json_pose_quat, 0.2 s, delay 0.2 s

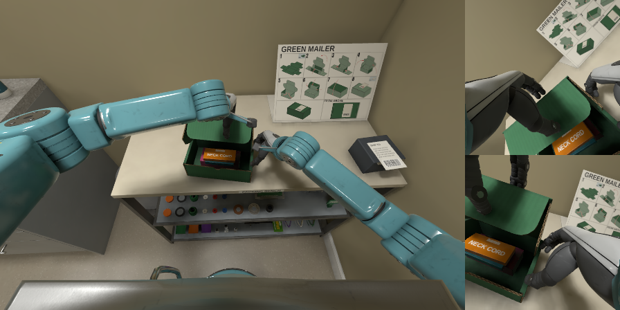R 503 -78 92, 6 43 -90, 98 -20 -3, 65, tips 17 5 124, 21 85 125, 4 87 125. L 543 10 194, 12 -2 -99, -98 13 -12, 66, tips 15 -2 124, 21 -83 126, 4 -83 125. Base. Head 0 54. Camera 116 -1 622, 58 0 -81, 0 -100 0
{"right": {"position": [0.503, -0.078, 0.092], "rotation": [0.150, -0.756, -0.615, -0.164], "gripper": 0.065, "thumb": [0.017, 0.005, 0.124], "index": [0.021, 0.085, 0.125], "middle": [0.004, 0.087, 0.125]}, "left": {"position": [0.543, 0.010, 0.194], "rotation": [0.039, -0.657, 0.751, -0.045], "gripper": 0.066, "thumb": [0.015, -0.002, 0.124], "index": [0.021, -0.083, 0.126], "middle": [0.004, -0.083, 0.125]}, "base": [0.000, 0.000, 0.000], "head": [-0.001, 0.950]}

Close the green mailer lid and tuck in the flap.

{"right": {"position": [0.501, -0.076, 0.078], "rotation": [0.147, -0.758, -0.616, -0.158], "thumb": [0.015, 0.007, 0.124], "index": [0.021, 0.086, 0.126], "middle": [0.004, 0.086, 0.125]}, "left": {"position": [0.541, 0.010, 0.185], "rotation": [0.041, -0.657, 0.752, -0.048], "gripper": 0.056, "thumb": [0.015, -0.007, 0.124], "index": [0.021, -0.079, 0.126], "middle": [0.004, -0.078, 0.125]}}
